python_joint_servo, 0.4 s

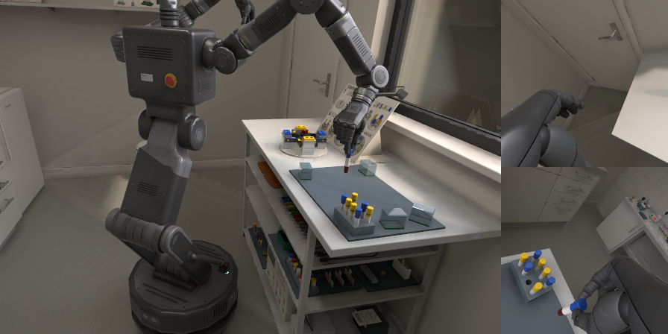R joints 14 130 -86 93 -55 70 -30, -64 -668 1030, 0 0 -100, -95 32 0, 4, tips 15 33 124, 16 59 125, 6 45 63, -10 42 56, -22 41 51. L joints 106 -4 -57 68 55 -111 59, 498 -70 1339, 0 0 -100, -100 0 0, 96, tips 15 12 123, 21 -106 124, 4 -106 125, -13 -107 122, -28 -104 102. Torso joints 377. Base. Camera -1015 -754 1367, 84 36 -41, 41 -91 4
right.servo_j([0.240, 2.261, -1.504, 1.624, -0.959, 1.213, -0.532])
right.gripper.move(0.004)
right.move_thumb(0.015, 0.033, 0.124)
right.move_index(0.016, 0.059, 0.125)
right.move_middle(0.006, 0.045, 0.063)
right.move_ring(-0.010, 0.042, 0.056)
right.move_little(-0.022, 0.041, 0.051)
left.servo_j([1.850, -0.062, -0.991, 1.184, 0.965, -1.931, 1.023])
left.gripper.move(0.096)
left.move_thumb(0.015, 0.012, 0.123)
left.move_index(0.021, -0.106, 0.124)
left.move_middle(0.004, -0.106, 0.125)
left.move_ring(-0.013, -0.107, 0.122)
left.move_little(-0.028, -0.104, 0.102)
torso.move(0.377)
base.move(0.000, 0.000, 0.000)

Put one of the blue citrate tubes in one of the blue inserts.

right.servo_j([0.145, 2.265, -1.180, 1.806, -0.829, 1.318, -0.104])
right.gripper.move(0.000)
right.move_thumb(0.016, 0.043, 0.121)
right.move_index(0.018, 0.049, 0.122)
right.move_middle(0.006, 0.045, 0.062)
right.move_little(-0.021, 0.041, 0.051)
left.servo_j([1.849, -0.062, -0.991, 1.186, 0.964, -1.930, 1.025])
torso.move(0.378)
